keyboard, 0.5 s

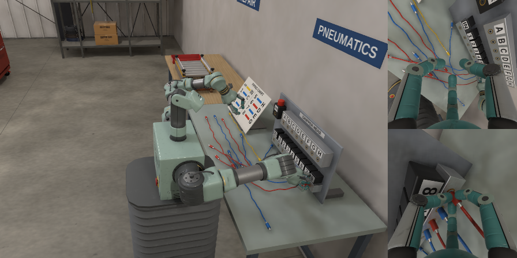R 623 1021 1151, 78 60 15, -59 80 -12, 8, tips 0 -8 141, 13 6 143, -12 6 143. L 288 782 1504, 61 79 12, 77 -62 16, 31, tips 0 24 147, 20 -12 147, -20 -11 146. Base. Camera 1112, 2 52 85, 100 -4 0

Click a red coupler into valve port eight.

R> a3 f1 x8 thumb 0 3 -2 index 3 -3 1 middle -5 -2 3 L> d1
